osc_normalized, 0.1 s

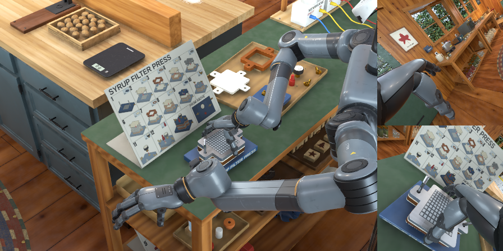R 501 -36 60, 0 3 -100, 91 -41 -1, 96, tips 21 -14 121, 31 124 113, 6 120 117, -19 120 115. L 548 511 269, 38 24 -89, -77 -46 -45, 96, tips 17 13 122, 29 -106 123, 6 -107 125, -18 -107 121. Base. Camera 111 1253 1294, 28 -71 -65, -94 -35 -3

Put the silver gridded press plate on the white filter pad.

[0.003, -0.002, 0.112, 0.000, 0.000, 0.000, -1.00, -0.001, -0.004, -0.008, 0.000, 0.010, -0.005, 0.000, 0.001, -0.007, 0.000, 0.006, -0.005, 0.000, 0.000, 0.000, 0.000, 0.000, 0.000, -1.00, 0.000, 0.000, 0.000, 0.000, 0.000, 0.000, 0.000, 0.000, 0.000, 0.000, 0.000, 0.000, 0.000, 0.000, 0.000]
